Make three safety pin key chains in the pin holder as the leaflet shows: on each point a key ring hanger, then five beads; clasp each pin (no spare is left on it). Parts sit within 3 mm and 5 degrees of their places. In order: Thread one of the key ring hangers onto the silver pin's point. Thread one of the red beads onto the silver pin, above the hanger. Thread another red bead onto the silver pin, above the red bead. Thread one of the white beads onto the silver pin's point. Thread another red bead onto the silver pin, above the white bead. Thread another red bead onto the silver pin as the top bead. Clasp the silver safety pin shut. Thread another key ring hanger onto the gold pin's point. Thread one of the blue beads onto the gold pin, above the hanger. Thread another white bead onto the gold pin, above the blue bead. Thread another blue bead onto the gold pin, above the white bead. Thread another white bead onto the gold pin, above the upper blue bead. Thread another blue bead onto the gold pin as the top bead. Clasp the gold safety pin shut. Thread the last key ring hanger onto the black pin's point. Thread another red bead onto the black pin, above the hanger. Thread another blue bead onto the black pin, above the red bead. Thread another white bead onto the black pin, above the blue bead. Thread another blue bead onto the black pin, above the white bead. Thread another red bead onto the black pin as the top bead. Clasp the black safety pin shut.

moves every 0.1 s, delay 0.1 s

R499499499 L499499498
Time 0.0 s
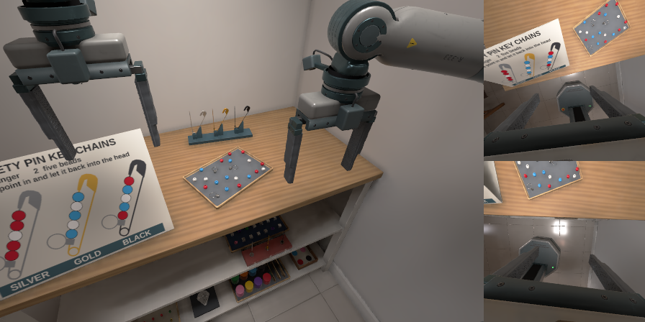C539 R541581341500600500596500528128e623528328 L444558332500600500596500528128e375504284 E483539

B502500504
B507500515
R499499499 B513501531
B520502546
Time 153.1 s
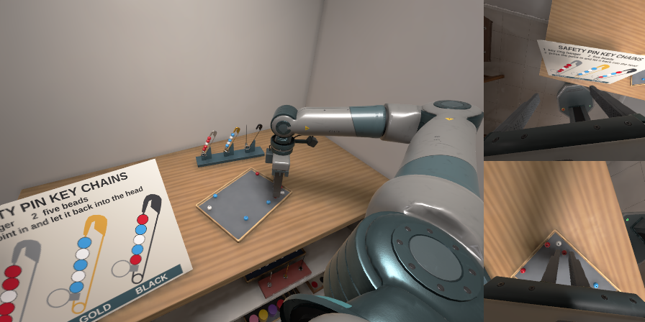C537 R529637388500600500486500401022e607556356 L399559288500600500567500574128e364504211 E452537

hold
R500499499
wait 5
R500506499
R500513499
R500516499
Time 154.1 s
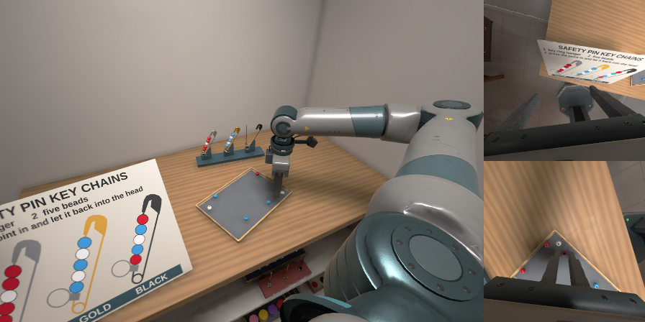C537 R529637388500600500486500401022e607556356 L398559288500600500567500574128e364504211 E452537

R500513499
R500507499
R500503499500499500500
R500500499
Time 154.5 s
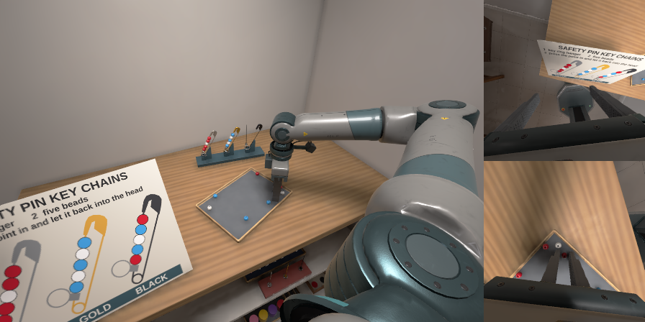C537 R529642388500600500486500401022e606557356 L399559288500600500567500574128e364504211 E452537

hold
R500499499500500500500
R500498499500500500489
hold
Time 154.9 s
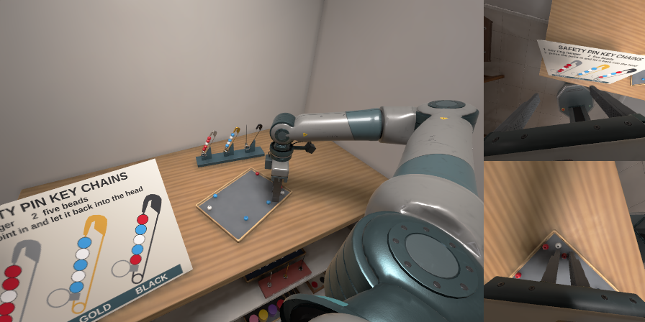C537 R529642389500600500486500401022e606557357 L399559288500600500567500574128e364504211 E452537

hold
hold
R500497499
R500490499
R500479499500499500500
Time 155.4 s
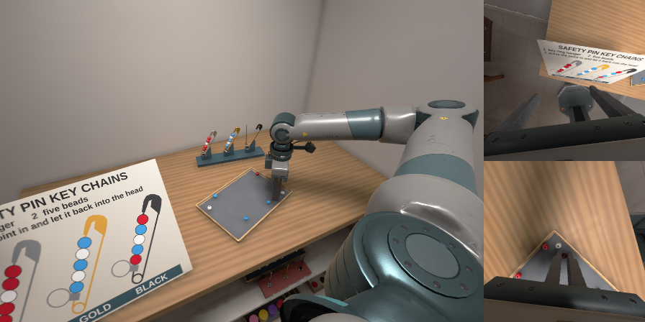C537 R529642389500600500486500401014e606557357 L399559288500600500567500574128e364504211 E452537

R499463501500497500500
R498450504500495500500
R495441513500494500500
R491438523500493500500
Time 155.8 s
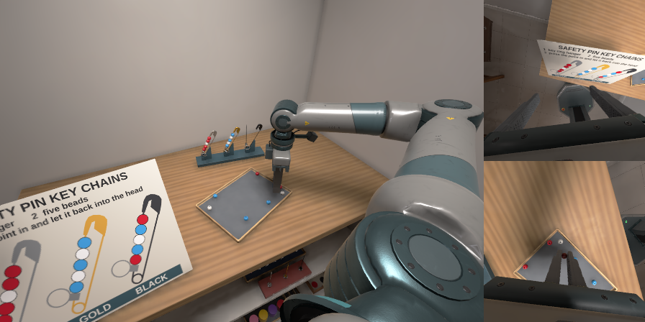C537 R529631390500600500490500401014e607556356 L399559288500600500567500574128e364504211 E452537

R486442536500492500500
R482449546500491499500e467484525 Le500501502
R479456553500490499500
R478460558500489499500
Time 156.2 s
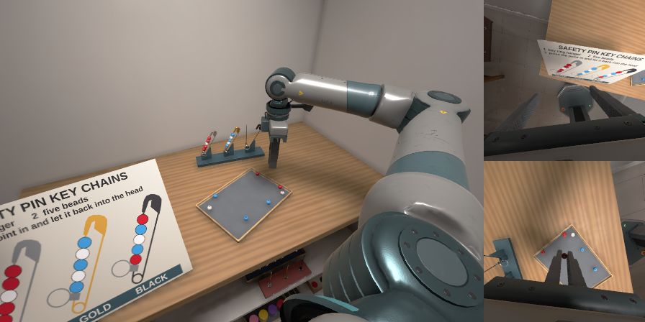C537 R524612403500600499500499400014e598552363 L398559288500600500567500574128e364504211 E452537

R477462562501488500500
R476467562501488500500
R476471562502489500500
R475474564502490500500
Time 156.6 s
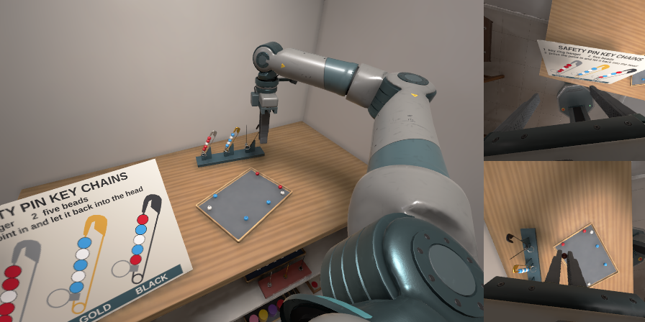C537 R516601423500600499513499401014e583545371 L399559288500600500567500574128e364504211 E452537

R475478565502490500500e432479524
R475482565501491499500
R478491558502492499500
R481500549502493499500
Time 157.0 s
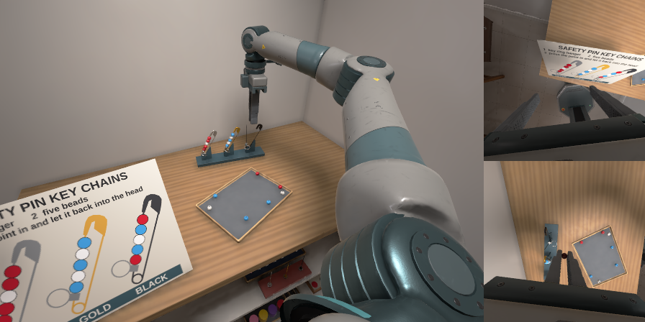C537 R510595441500600498522498402014e567540376 L399559288500600500567500574128e364504211 E452537

R488509533
R493514519502497500500
R498513508502498500500
R500509502
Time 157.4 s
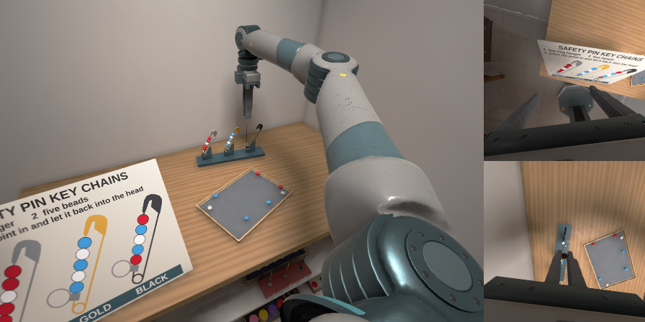C537 R506598452500600499527499404014e551539380 L399559288500600500567500574128e365504211 E452537

hold
hold
hold
hold
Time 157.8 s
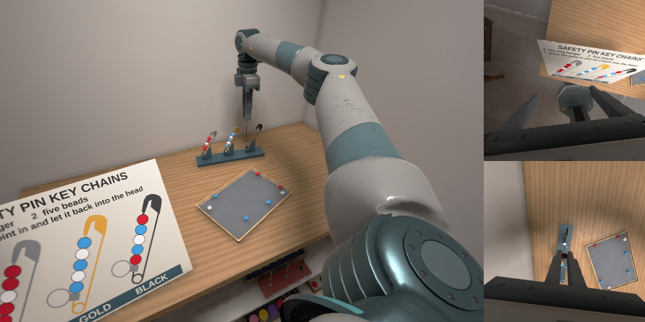C537 R505599453500600500528500404014e550540380 L399559288500600500568500574128e364504211 E452537

hold
hold
R500499498
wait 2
R500506498
R500512498
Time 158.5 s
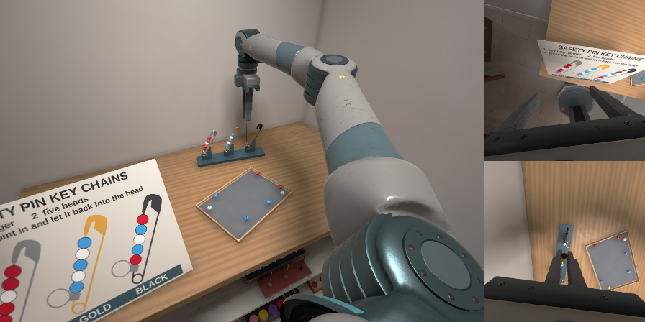C537 R505600453500600500528500404014e550540380 L399559288500600500567500574128e364504211 E452537

R500516498
R500515498
R500513498
R500514498
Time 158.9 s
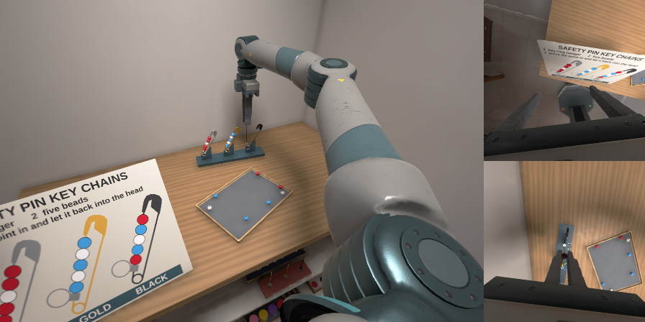C537 R505605453500600500528500404014e551542380 L399559288500600500567500574128e364504211 E452537

R500519498
R500526499
R500532499
R500535498
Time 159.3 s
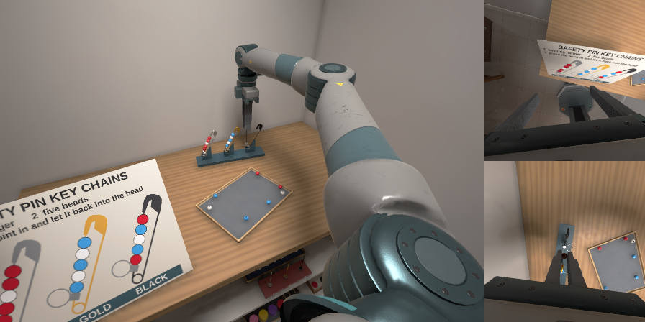C537 R505613453500600500528500404014e552546381 L399559288500600500567500574128e364504211 E452537

R500536498
R500534498
R500528498
R500519498
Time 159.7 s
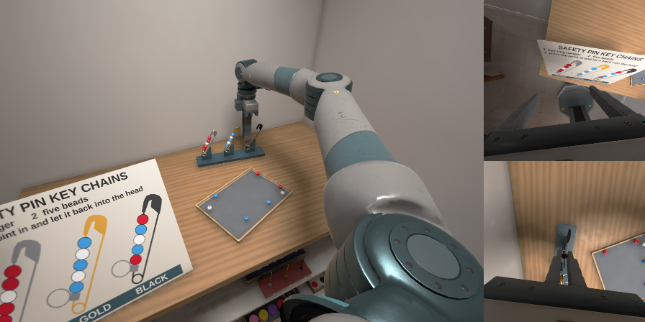C537 R505623453500600500528500404014e552550381 L399559288500600500567500574128e364504211 E452537

hold
R500503498
hold
hold
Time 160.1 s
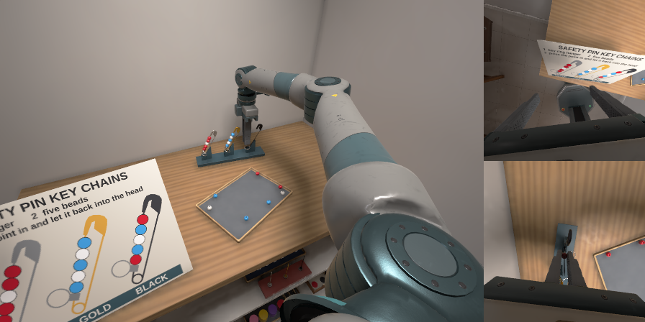C537 R505627453500600500528500404014e552552381 L399559288500600500567500574128e364504211 E452537

hold
R500498499500500500518
hold
hold
hold
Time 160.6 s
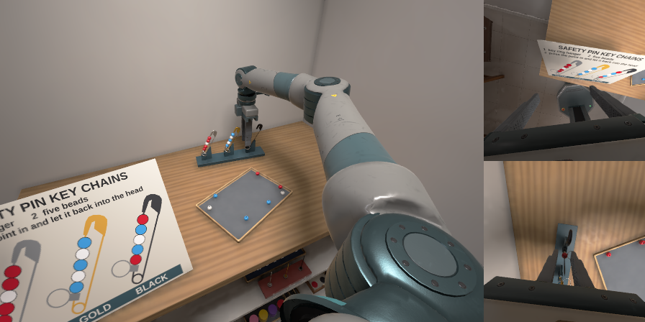C537 R505627453500600500528500404032e552552381 L399559288500600500567500574128e364504211 E452537

R497498497
R490498495
R483498493
R478498492
R481502493
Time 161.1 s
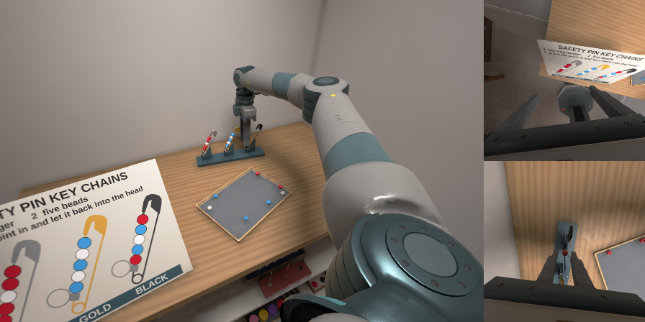C537 R503627452500600500528500404032e550552381 L399559288500600500567500574128e364504211 E452537

R488509495
R495512497
R499509498
R501504499
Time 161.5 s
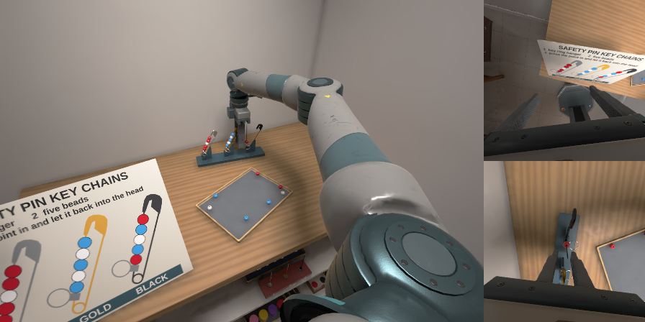C537 R498630451500600500528500404032e548553381 L399559288500600500567500574128e365504211 E452537

R503500499
R505499499
hold
R503498499
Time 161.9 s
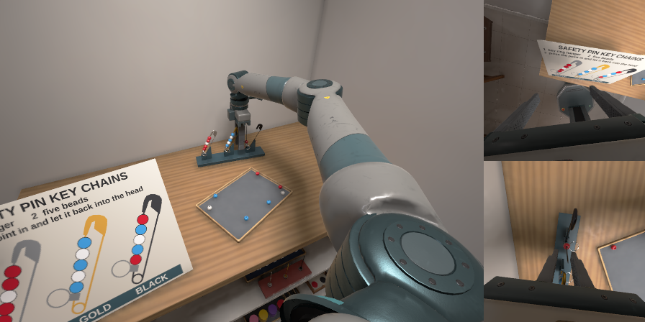C537 R499631451500600500528500404032e548554381 L399559288500600500567500574128e365504211 E452537

R502498499
R500498499
R498498498
R497494497
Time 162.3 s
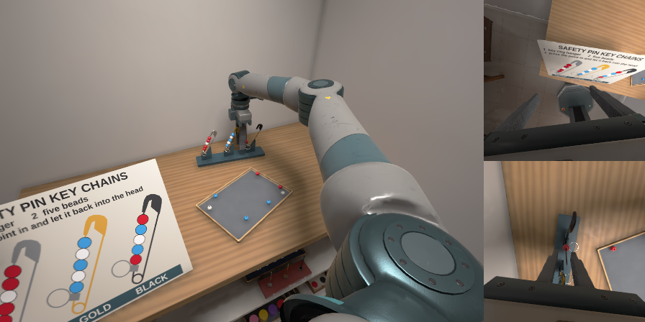C537 R499631451500600500528500404032e548554381 L399559288500600500567500574128e364504211 E452537

R497488497
R498485498e494491500
R500487498e496493500
R500492498
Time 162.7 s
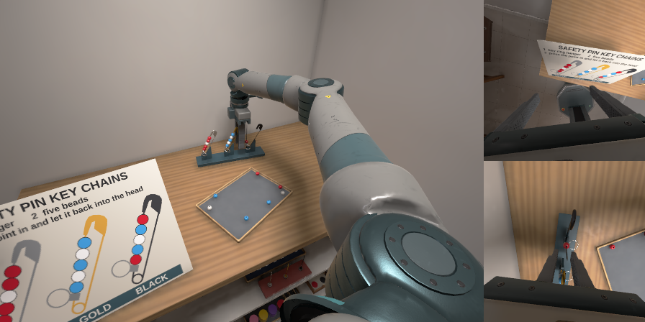C537 R498629451500600500528500404032e548553381 L399559288500600500567500574128e364504211 E452537

hold
hold
hold
R500489498
R500479498
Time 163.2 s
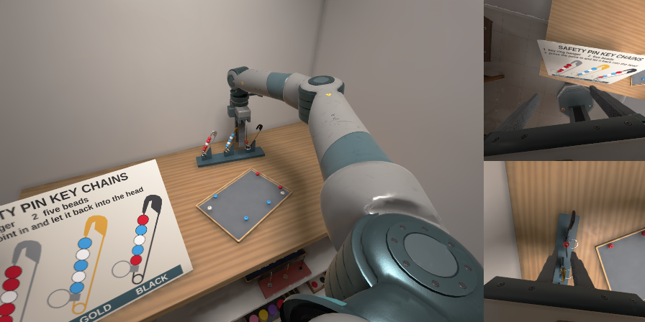C537 R498628451500600500528500404032e548552381 L399559288500600500567500574128e364504211 E452537

R500463498
R500452498
R500445498
R501442497500500500490
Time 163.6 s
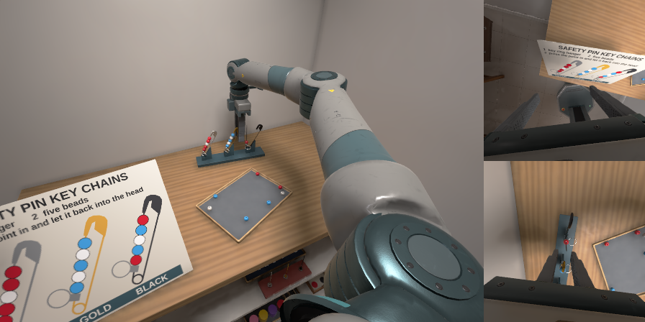C537 R498619451500600500528500404032e549548381 L399559288500600500567500574128e364504211 E452537

R501444487
R502449473
R503465454
R505483440
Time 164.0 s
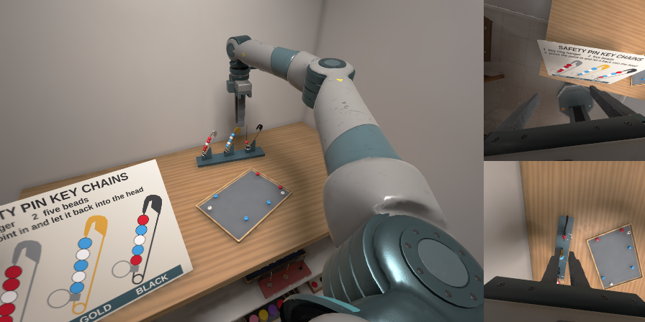C537 R499600446500600500528500404022e555540379 L399559288500600500567500574128e365504211 E452537

R506500430e551504489
R506510426e548507488
R505517424
R505520423
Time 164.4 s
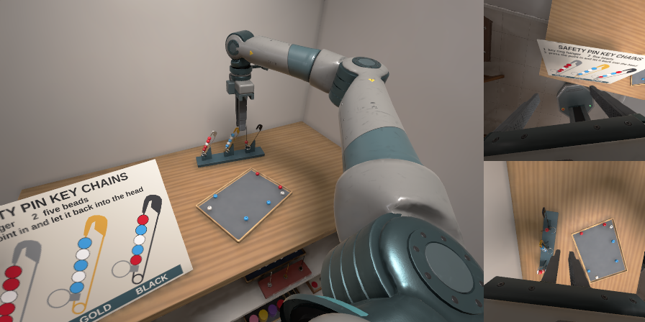C537 R500598429500600501528501404022e567541377 L399559288500600500567500574128e364504211 E452537

R505522423
R505523424
R505525424
R505526425
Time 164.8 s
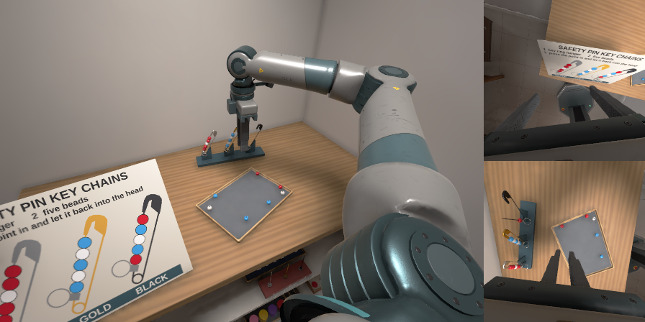C537 R501605405500600502528501404022e580545373 L399559288500600500567500574128e364504211 E452537

R505528426
R505531428
R504538432
R504545438e503509498
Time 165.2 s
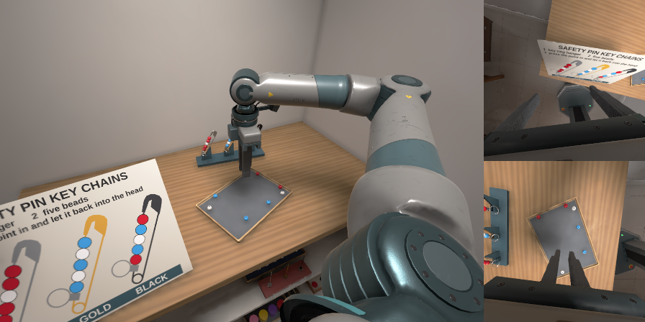C537 R503614383500600501528501404022e587549370 L399559288500600500567500574128e364504211 E452537

R503549452e500508500
R502547467
R501539481
R501529490
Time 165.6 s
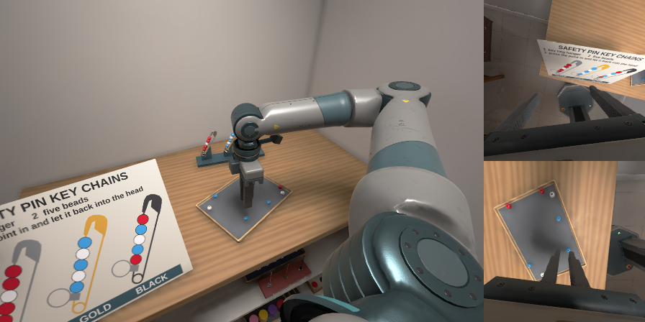C537 R503628367500600501528501404022e588551369 L399559288500600500567500574128e364504212 E452537

R501518495
R500510497
hold
R500501499
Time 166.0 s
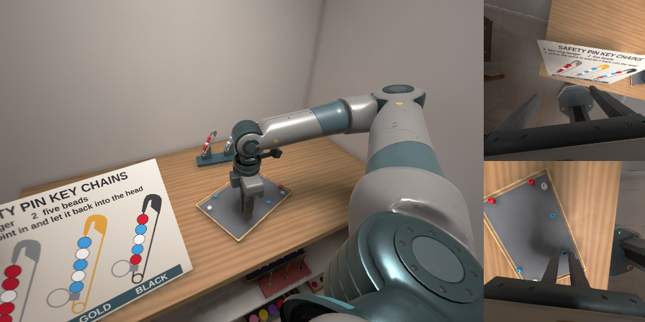C537 R504636365500600500528500404022e587553370 L399559288500600500567500574128e364504211 E452537

hold
hold
hold
R500506499
R500513499
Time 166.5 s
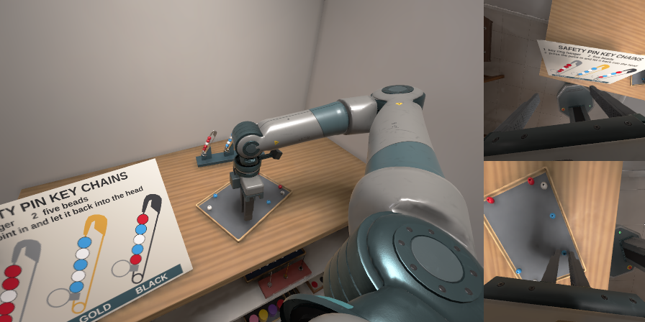C537 R504637365500600500528500404022e587553370 L399559288500600500567500574128e364504211 E452537

R500516499
R500513499
R500507499
R499503499
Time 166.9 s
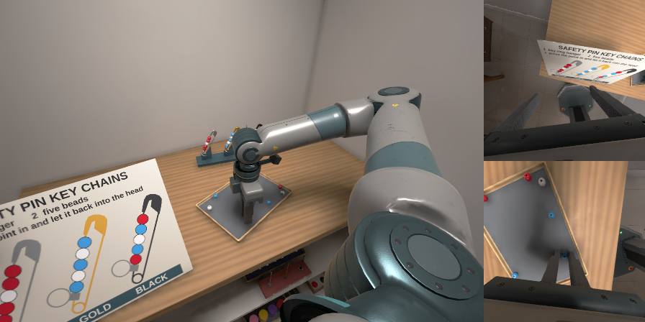C537 R504642365500600500528500404022e586554370 L399559288500600500567500574128e364504211 E452537

hold
hold
hold
R501499499500500500490
hold
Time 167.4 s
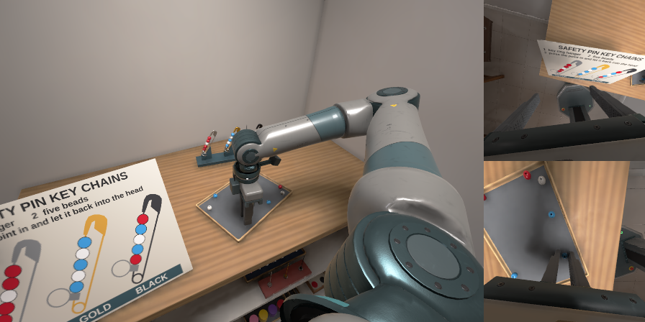C537 R503642365500600500528500404022e586555370 L399559288500600500567500574128e364504211 E452537

hold
hold
R500494499
R500485498500500500497
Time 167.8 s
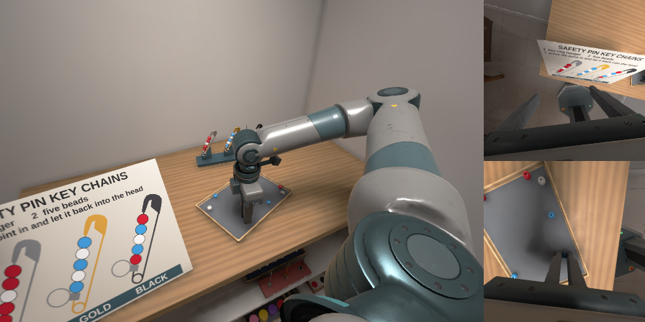C537 R504642365500600500528500404014e586555370 L399559288500600500567500574128e364504211 E452537

R500471500
R500456503500500500497
R500446511
R500441521
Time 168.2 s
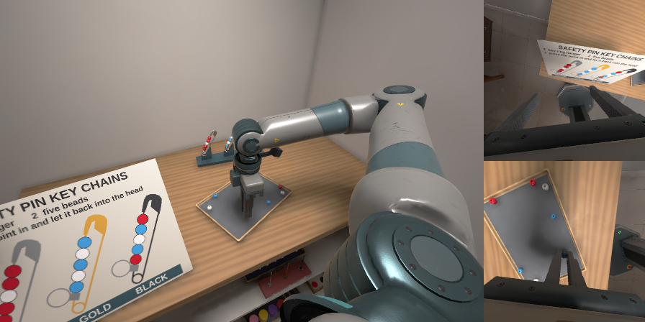C537 R504631366500600500528500404014e588552369 L399559288500600500567500574128e364504211 E452537

R501445533
R501451544e496487501
R501459553e493487503
R501465558
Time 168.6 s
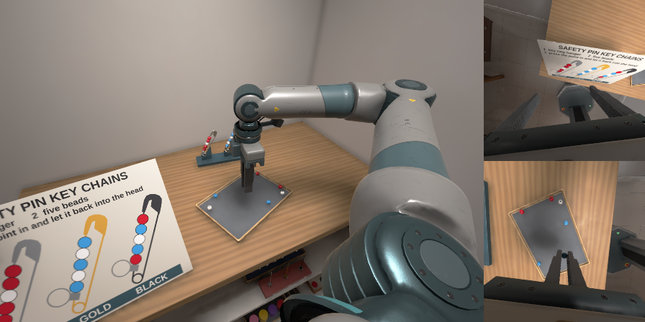C537 R504616376499600499528500404014e589550369 L399559288500600500567500574128e364504212 E452537

R501469561
R501471562
R501474563
R501475564
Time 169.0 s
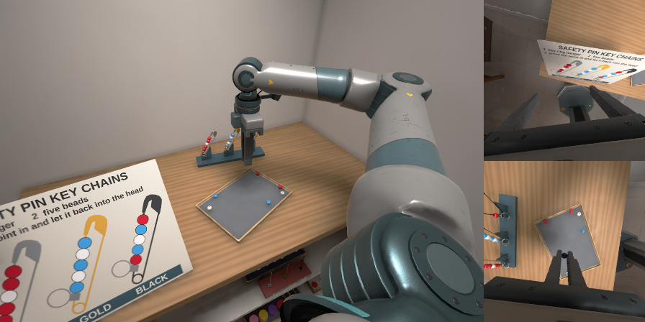C537 R504606398500600498528499404014e584546371 L399559288500600500567500574128e364504211 E452537

R502477565
R501479565
R501481566e465486512
R501483566
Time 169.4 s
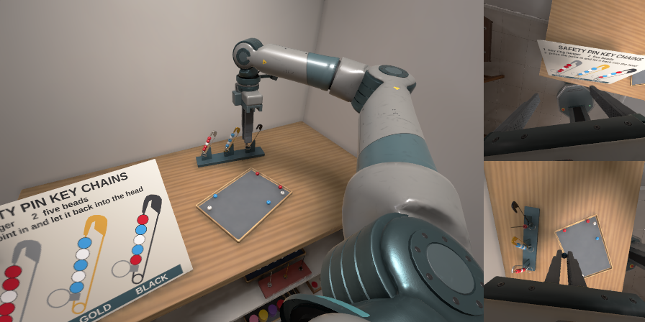C537 R504599419499600498528498404014e576543374 L399559288500600500567500574128e364504211 E452537

R501484567
R502486568
R502492564
R501500557
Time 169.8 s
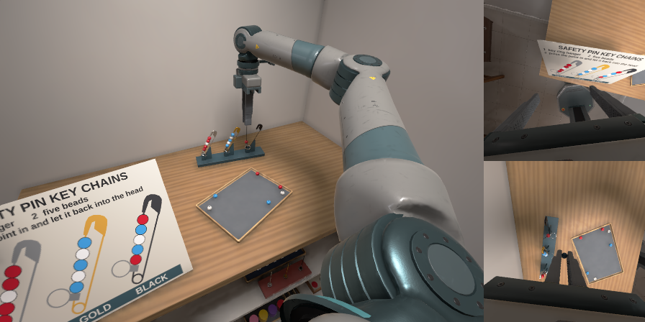C537 R505595438499600498528498404014e565539377 L399559288500600500567500574128e364504211 E452537

R501508543
R501514527503500499500
R501514514
R501511505
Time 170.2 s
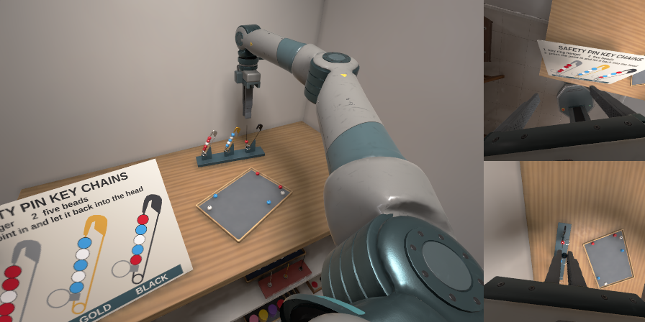C537 R505598452500600499528499404014e550539380 L399559288500600500567500574128e365504211 E452537

hold
R500502499
hold
hold
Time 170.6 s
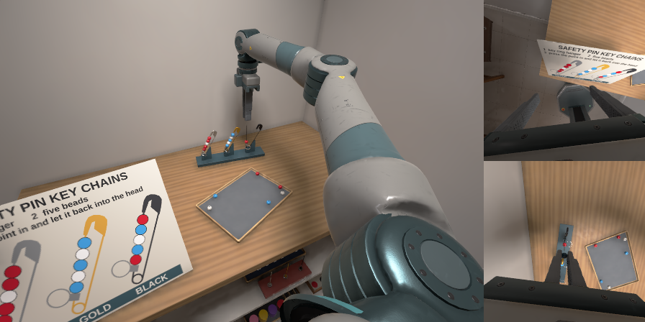C537 R505600453500600500528500404014e550540380 L399559288500600500568500574128e364504211 E452537

hold
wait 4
R500505498
R499512498
R499516498
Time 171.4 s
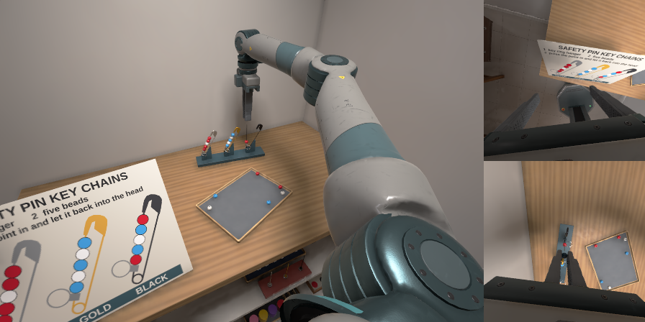C537 R505600453500600500528500404014e550540380 L399559288500600500567500574128e364504211 E452537

R500515498
R500513498
R500514498
R500518498
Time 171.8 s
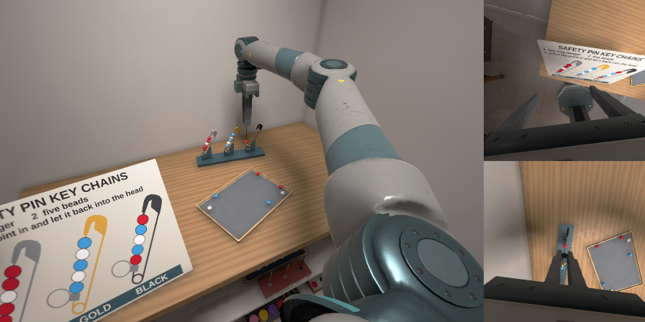C537 R505605453500600500528500404014e551543380 L399559288500600500567500574128e364504211 E452537

R500524498
R500528498
R500530498
R500530498
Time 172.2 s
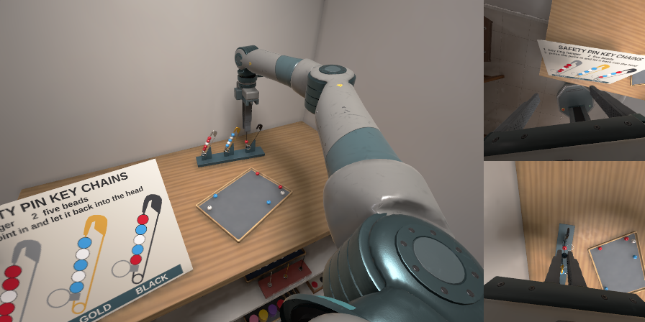C537 R505613453500600500528500404014e552546381 L399559288500600500567500574128e364504211 E452537

R500529498
R500524498
R500517498
hold
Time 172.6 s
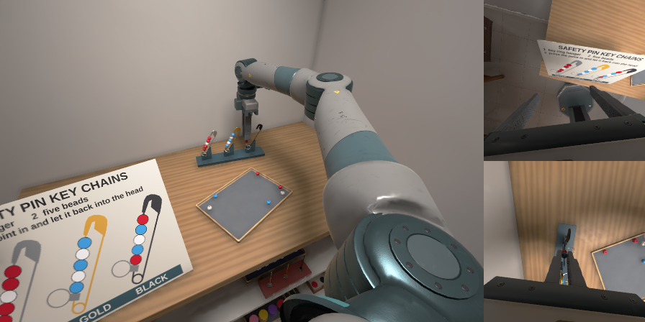C537 R505623453500600500528500404014e552551381 L399559288500600500567500574128e364504211 E452537

hold
hold
hold
R500500499500500500507
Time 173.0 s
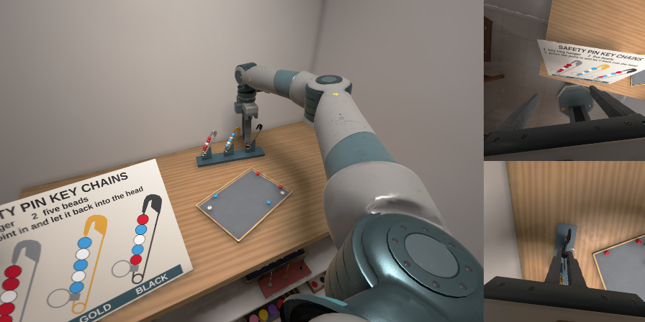C537 R505625453500600500528500404014e552551381 L399559288500600500567500574128e364504211 E452537

hold
R500497499
R500488498
R500478498
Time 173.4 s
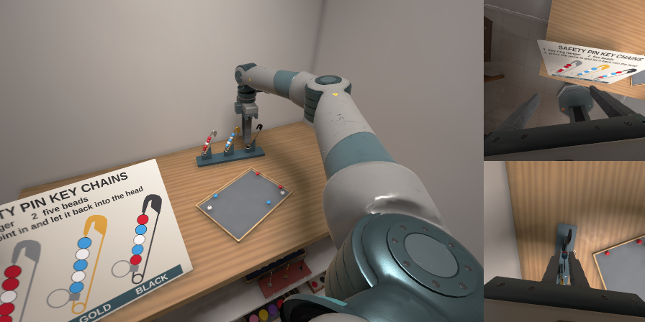C537 R505625453500600500528500404021e552551381 L399559288500600500567500574128e364504211 E452537

R500466498
R500457498
R500452498e493478499
R499449497
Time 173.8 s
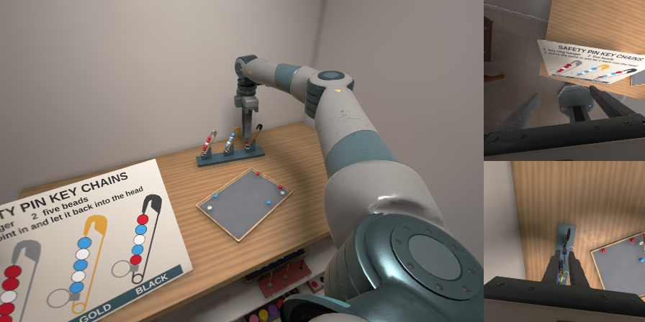C537 R505617453500600500528500404021e552548381 L399559288500600500567500574128e364504211 E452537

R497449489500498500500
R492452478500496500500
R486466461500492500500
R480483446500489500500
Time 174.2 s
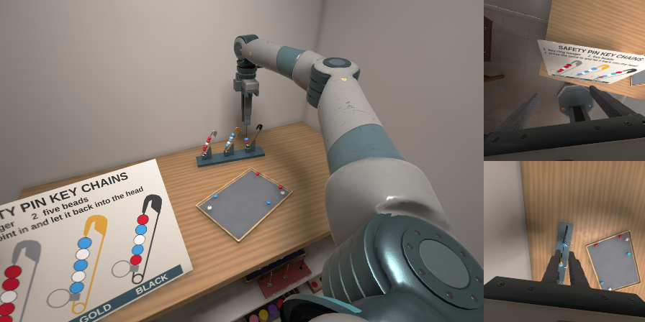C537 R504602450500600500529500404021e553541380 L399559288500600500567500574128e364504211 E452537

R477500436499486500500
R474510432499484500500
R474516432499481500500
R473519431499479500500e511505498
